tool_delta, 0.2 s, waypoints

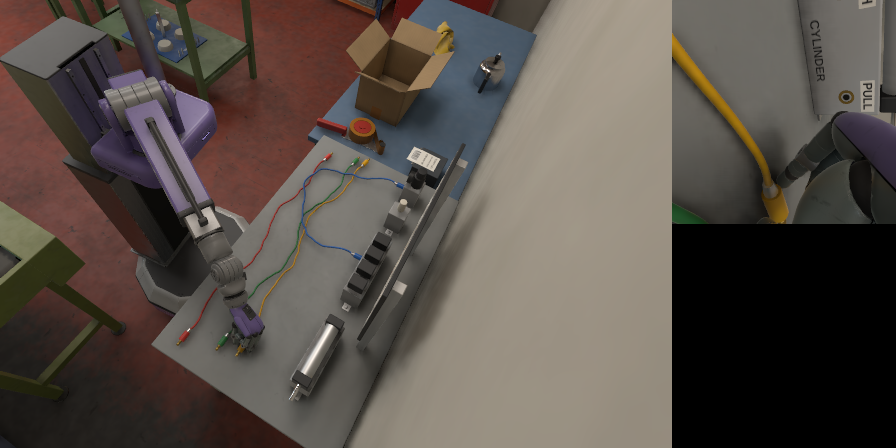R -152 1112 253, -31 77 -56, 89 3 -45, 12, tips 15 25 122, 15 70 123, 6 36 87, -9 31 78, -18 32 70. Base. Camera 1126, 8 86 51, 100 -10 0

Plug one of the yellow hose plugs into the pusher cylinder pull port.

R499501500500500500488t500510500i500494499r500500499l500501501 B500500500
